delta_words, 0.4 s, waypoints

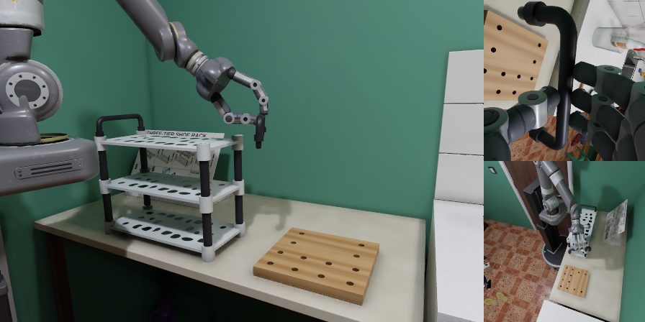R 37 45 826, 76 64 -7, 64 -77 -7, 10, tips 0 -17 175, 30 17 178, 0 16 178, -30 16 178. Camera 410, 0 20 98, 100 2 0

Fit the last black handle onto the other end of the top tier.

R left 54 up 20 away 7 cw 15 close 10t500511495i500495498m500493498r500493498
